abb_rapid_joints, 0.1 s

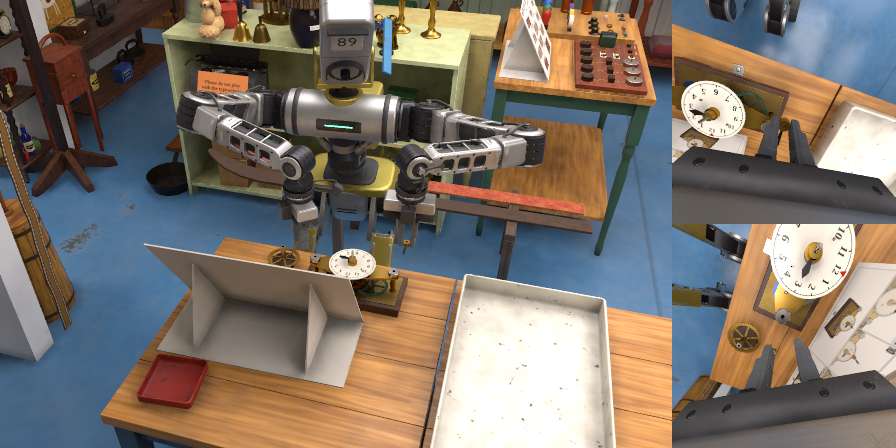R joints 114 17 -106 93 -67 81 -53, 429 -28 144, 0 0 -100, 84 55 0, 29. L joints 107 54 -94 114 103 -94 60, 392 213 149, 0 0 -100, 0 100 0, 15. Torso joints 303. Base. Camera 1556 278 1049, -79 -16 -59, -19 98 0
T_ROB_R: MoveAbsJ [113.9,17.0,-106.0,92.6,-67.2,81.3,-52.7], vmax, fine, tool0;
T_ROB_R: g_MoveTo 28.7;
T_ROB_L: MoveAbsJ [107.0,54.5,-94.5,114.5,102.9,-94.2,60.0], vmax, fine, tool0;
T_ROB_L: g_MoveTo 14.8;
Set_torso [303.3];
Set_base [0.0,0.0,0.0];

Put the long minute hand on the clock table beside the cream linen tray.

T_ROB_R: MoveAbsJ [116.5,7.0,-106.0,84.2,-62.3,81.5,-35.0], vmax, fine, tool0;
T_ROB_L: MoveAbsJ [103.9,63.5,-96.5,118.1,98.3,-92.4,54.4], vmax, fine, tool0;
T_ROB_L: g_MoveTo 0.0;
